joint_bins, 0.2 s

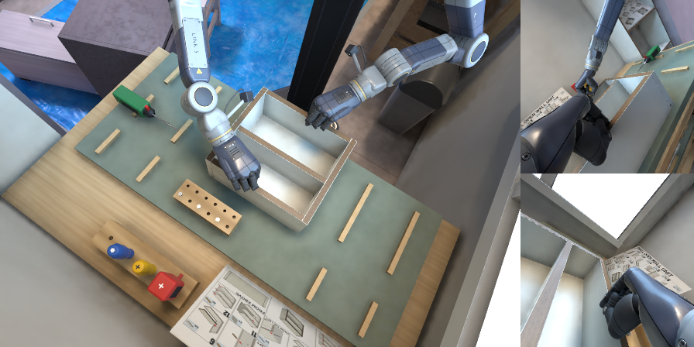R joints 25 76 -110 54 -21 26 99, 636 -16 135, 18 33 -93, 48 79 37, 0, tips 21 44 80, 18 42 122, 6 44 75, -10 40 66, -22 39 60. L joints 90 32 -120 117 31 -39 -4, 415 64 136, 29 -25 -92, -69 61 -39, 0, tips 21 -44 80, 17 -49 125, 6 -43 74, -10 -40 66, -23 -39 60. Torso joints 682. Base. Camera 873 43 840, -35 -7 -93, -36 93 7

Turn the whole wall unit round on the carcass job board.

128 128 128 128 128 128 128 0 128 128 128 127 131 128 128 128 128 128 128 128 128 128 128 128 128 128 128 128 128 128 0 128 128 128 128 128 128 128 128 128 128 128 128 128 128 128 128 128 128 128
